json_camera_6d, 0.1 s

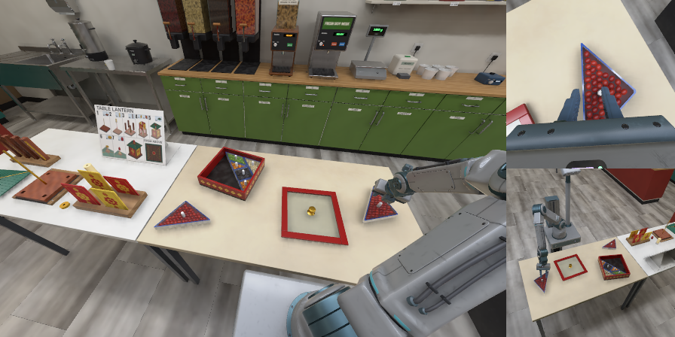R 550 119 762, 24 35 91, 84 39 -37, 34. Base. Camera 1566, 0 -71 -71
{"arm": {"position": [0.550, 0.119, 0.762], "rotation": [0.480, -0.854, 0.199, 0.843, 0.386, -0.374], "gripper": 0.034}, "base": [0.000, 0.000, 0.000]}

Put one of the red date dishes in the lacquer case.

{"arm": {"position": [0.565, 0.124, 0.758], "rotation": [0.479, -0.856, 0.198, 0.843, 0.385, -0.375], "gripper": 0.034}, "base": [0.000, 0.000, 0.000]}
